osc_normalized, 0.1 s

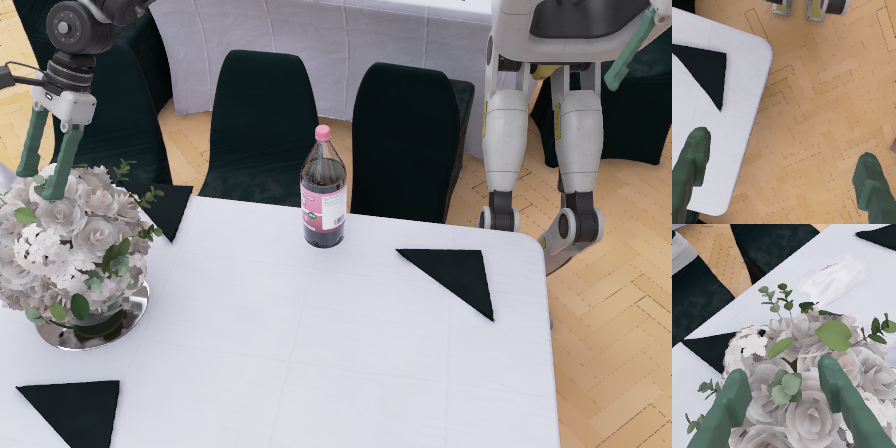R 535 -990 354, 39 -38 -83, -67 -75 3, 60. L 433 -28 478, 0 0 -100, 0 100 0, 124. Camera 1294 -519 1049, -69 0 -72, -1 100 0

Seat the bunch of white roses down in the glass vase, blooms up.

[-0.014, 0.015, 0.072, 0.000, 0.000, 0.000, 0.03, 0.000, 0.000, 0.000, 0.000, 0.000, 0.000, -1.00]
